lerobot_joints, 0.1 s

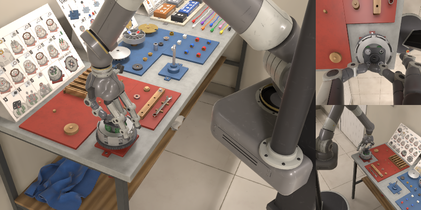R joints -65 41 -34 111 25 44 153, 458 311 110, 0 0 -100, -91 -41 0, 2, tips 0 -14 158, 30 95 176, 0 11 161, -30 94 176. Torso joints 872. Base. Camera -366 689 862, 65 -45 -61, -57 -82 1
{"j1.pos": -65.5, "j2.pos": 41.4, "j3.pos": -33.7, "j4.pos": 111.3, "j5.pos": 24.7, "j6.pos": 44.3, "j7.pos": 153.0, "grip.pos": 1, "thumb_x.pos": 0.0, "thumb_y.pos": -13.8, "thumb_z.pos": 158.4, "index_x.pos": 30.3, "index_y.pos": 94.9, "index_z.pos": 175.9, "middle_x.pos": 0.0, "middle_y.pos": 11.5, "middle_z.pos": 161.2, "ring_x.pos": -30.3, "ring_y.pos": 94.5, "ring_z.pos": 176.2, "t1.pos": 871.6, "forward.pos": 0.0, "left.pos": 0.0, "turn_left.pos": 0.0}

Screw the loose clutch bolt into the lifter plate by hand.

{"j1.pos": -65.4, "j2.pos": 41.4, "j3.pos": -33.7, "j4.pos": 111.3, "j5.pos": 24.7, "j6.pos": 44.4, "j7.pos": 153.0, "grip.pos": 2, "thumb_x.pos": 0.0, "thumb_y.pos": -15.9, "thumb_z.pos": 158.4, "index_x.pos": 30.3, "index_y.pos": 94.9, "index_z.pos": 175.9, "middle_x.pos": 0.0, "middle_y.pos": 13.5, "middle_z.pos": 161.2, "ring_x.pos": -30.3, "ring_y.pos": 95.3, "ring_z.pos": 175.9, "t1.pos": 871.6, "forward.pos": -0.1, "left.pos": 0.0, "turn_left.pos": 0.0}
